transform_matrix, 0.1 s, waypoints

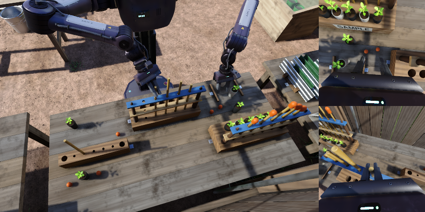R 510 -59 1073, 64 30 -71, 42 -91 0, 10. L 490 329 920, 34 0 -94, 0 -100 0, 41. Base. Camera 943 -172 1780, -46 13 -88, 26 97 1
right matrix: 0.642 0.419 0.642 0.510 0.296 -0.908 0.297 -0.059 0.708 0.000 -0.707 1.073; gripper: 0.010
left matrix: 0.939 0.005 0.343 0.490 0.005 -1.000 0.000 0.329 0.343 0.002 -0.939 0.920; gripper: 0.041
base: 0.000 0.000 0.000

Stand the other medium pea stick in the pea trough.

right matrix: 0.643 0.414 0.644 0.510 0.295 -0.910 0.291 -0.059 0.707 0.003 -0.707 1.072; gripper: 0.028
left matrix: 0.939 0.006 0.344 0.490 0.006 -1.000 0.002 0.329 0.344 0.000 -0.939 0.920
